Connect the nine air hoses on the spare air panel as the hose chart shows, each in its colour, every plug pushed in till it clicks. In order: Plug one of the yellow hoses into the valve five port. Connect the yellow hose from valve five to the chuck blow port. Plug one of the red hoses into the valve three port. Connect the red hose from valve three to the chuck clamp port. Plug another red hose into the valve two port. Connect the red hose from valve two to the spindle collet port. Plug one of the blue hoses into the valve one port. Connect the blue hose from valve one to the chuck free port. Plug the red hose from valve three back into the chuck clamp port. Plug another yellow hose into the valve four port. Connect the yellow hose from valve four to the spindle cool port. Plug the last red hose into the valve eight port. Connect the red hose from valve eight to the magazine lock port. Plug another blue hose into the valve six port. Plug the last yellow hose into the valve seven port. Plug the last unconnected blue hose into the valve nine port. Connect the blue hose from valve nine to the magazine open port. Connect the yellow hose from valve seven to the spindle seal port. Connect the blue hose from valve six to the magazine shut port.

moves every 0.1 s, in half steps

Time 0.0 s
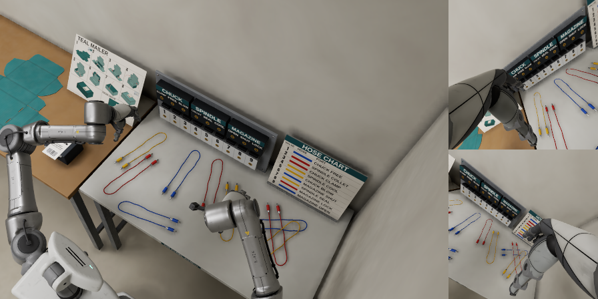C557 R526814388500600500551500586104t509490633i525612635m507613635r489613631e550805299 L432838483500600500449500414104t509510633i525388635m506387635r489387631e338827456

R499498498 L499498498
Ri499500500m500498500
Ri497500500m499479498r500489501
Ri494500500m498453484r499455493
Ri493500499m500443458r499437468
Rm501460455r500449443
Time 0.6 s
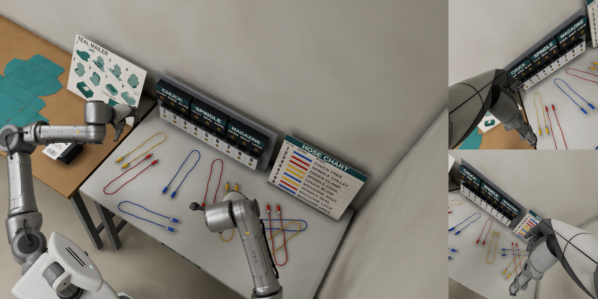C557 R526814388500600500551500586081t509490633i519612635m505563616r488566621e550805299 L432838483500600500449500414104t509510633i525388635m506387635r489387631e338827456

Rm502484469r500478451
Rr501496478
Rm500499493r501500493
Rm500500495r501500497
hold
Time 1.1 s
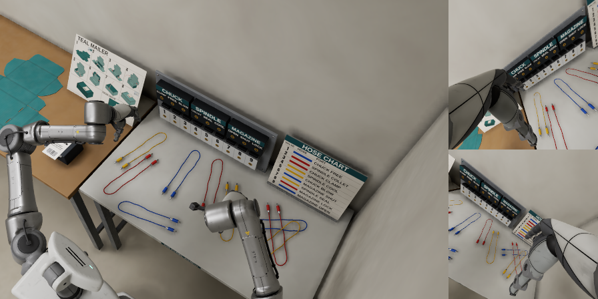C557 R526814388500600500551500586074t509490633i517612634m506547582r489543572e550805299 L432838483500600500449500414104t509510633i525388635m506387635r489387631e338827456

hold
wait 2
Li498500500m499514500r500505501
Li495500500m498542489r499529498
Li493500500m500559463r499563474
Li494500500m501546449r501560447
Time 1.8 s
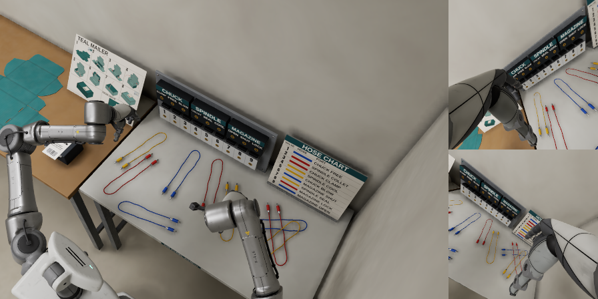C557 R526814388500600500551500586074t509490633i517612634m507547581r489543571e550805299 L432838483500600500449500414084t509510633i520387635m504433621r484424626e338827456

Lm502520460r505531448
Lr502507471
hold
Lr500500495
Lm500500499
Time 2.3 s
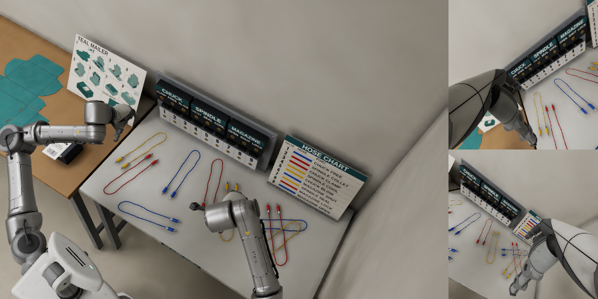C557 R526814388500600500551500586074t509490633i517612634m507547581r489543571e550805299 L432838483500600500449500414073t509510633i517388634m506453581r490457574e338827456

hold
hold
Rt501504501i500492502 Lt501496500i500507501
Rt501508501i499489502 Lt501492501i499510501
Rt502510501i500487501 Lt502490501i500512501
Rt502510500i500489499 Lt502490500i500510500
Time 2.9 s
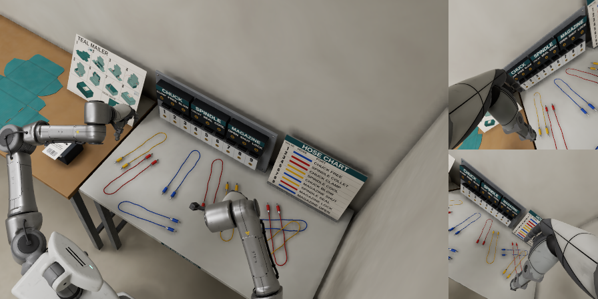C557 R526814388500600500551500586060t510498634i516601636m507547581r489543571e550805299 L432838483500600500449500414061t510502634i516398635m506453580r490456571e338827456

Rt502509500i500490496 Lt502490499i500510496
Rt502509497i500491493 Lt502490496i500510493
Rt502509493i500491490 Lt502490493i500510491
Rt502510490i500491492 Lt502490490i500509492
Rt502509491i500491496 Lt502490492i500510495
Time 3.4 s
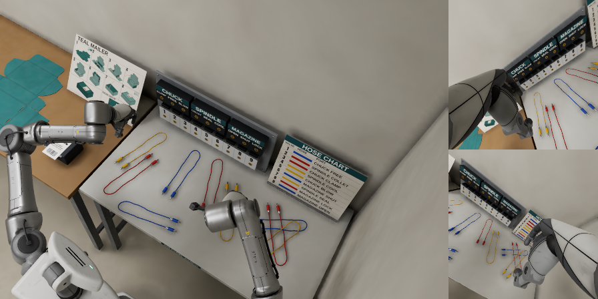C557 R526814388500600500551500586035t513514627i517583625m507547581r489543571e550805299 L432838483500600500449500414034t513485627i516417625m506453580r490456571e338827456

Rt502510495i501490499 Lt502490495i501510498
Rt502509498 Lt501492499i501510500
Ri501494500 Lt501495500i501505500
Rt501504500i501496500 Lt501497500i501504500
Rt500503500i500497500 Lt500497500i500502500
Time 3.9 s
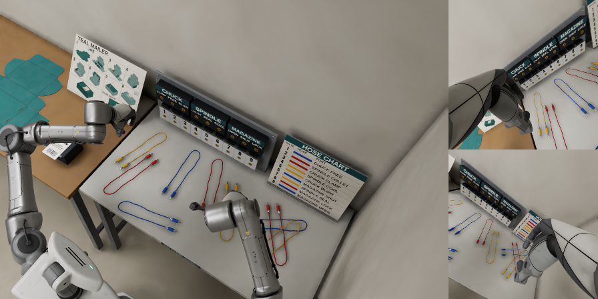C557 R526814388500600500551500586018t516526622i518572624m507547581r489543571e550805299 L432838483500600500449500414017t516474622i518428624m506453580r490456571e338827456

Rt501504500 Lt501496500
Rt500501500i500498500 Lt500498500
Rt500507498i501492497m500500498r500500498 Lt500493498i501508497m500500499r500500499
Rt500502500i500499500m500500499r500500499 Lt500498500i500501500m500500501r500501500
Rt500502500m500500501r500500501 Lm500500501
